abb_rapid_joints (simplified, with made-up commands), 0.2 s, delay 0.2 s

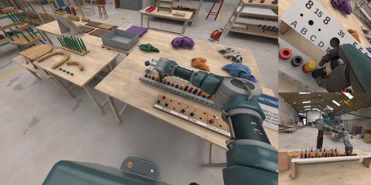R joints 81 19 -96 72 45 -70 80, 695 -36 87, 2 -4 -100, 97 -26 3, 24, tips 14 26 125, 24 66 126, 6 65 125, -10 43 57, -22 41 52. Torso joints 740. Base. Camera 128 14 614, 59 13 -79, 22 -98 0
MoveAbsJ [80.9,18.9,-96.5,72.2,44.8,-69.6,80.1], v10, fine, tool0;
g_MoveTo 24.4;
Set_thumb [14.2,26.2,124.6];
Set_index [24.5,66.1,125.9];
Set_middle [5.9,65.2,125.4];
Set_ring [-9.8,42.7,56.8];
Set_little [-22.0,41.3,51.5];
Set_torso [740.4];
Set_base [0.0,0.0,0.0];

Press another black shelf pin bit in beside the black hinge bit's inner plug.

MoveAbsJ [81.8,19.3,-95.8,73.0,45.5,-70.7,79.5], v40, fine, tool0;
g_MoveTo 46.8;
Set_thumb [15.3,15.6,124.6];
Set_index [23.5,77.7,125.9];
Set_middle [5.8,77.8,125.4];
Set_ring [-9.8,39.4,64.2];
Set_little [-21.0,39.4,58.8];
